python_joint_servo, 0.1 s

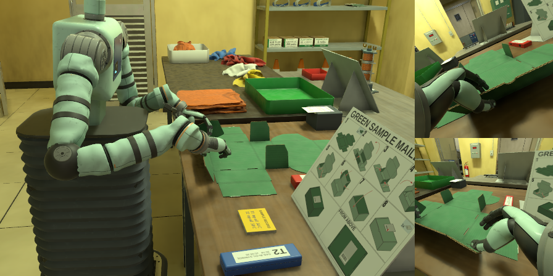R joints -5 47 0 121 89 -59 42, 391 -241 98, -3 71 -71, 100 5 0, 35, tips 13 15 104, 18 63 105, 4 63 105. L joints 10 18 -47 127 8 -86 95, 373 17 57, 22 -40 -89, -97 -13 -18, 26, tips 13 -20 104, 18 -58 105, 4 -59 105. Torso joints 255. Base. Camera 298 -1347 564, 6 93 -35, 100 -7 0
right.servo_j([-0.084, 0.812, 0.002, 2.112, 1.555, -1.035, 0.741])
right.gripper.move(0.035)
right.move_thumb(0.013, 0.015, 0.104)
right.move_index(0.018, 0.063, 0.105)
right.move_middle(0.004, 0.063, 0.105)
left.servo_j([0.179, 0.320, -0.827, 2.211, 0.137, -1.500, 1.658])
left.gripper.move(0.026)
left.move_thumb(0.013, -0.020, 0.104)
left.move_index(0.018, -0.058, 0.105)
left.move_middle(0.004, -0.059, 0.105)
torso.move(0.255)
base.move(0.000, 0.000, 0.000)

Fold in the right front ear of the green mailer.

right.servo_j([-0.089, 0.778, -0.022, 2.082, 1.531, -1.015, 0.695])
right.move_thumb(0.012, 0.014, 0.105)
right.move_middle(0.004, 0.064, 0.105)
left.servo_j([0.182, 0.319, -0.826, 2.210, 0.140, -1.500, 1.658])
left.gripper.move(0.018)
left.move_thumb(0.013, -0.023, 0.104)
left.move_index(0.018, -0.053, 0.105)
left.move_middle(0.004, -0.054, 0.105)
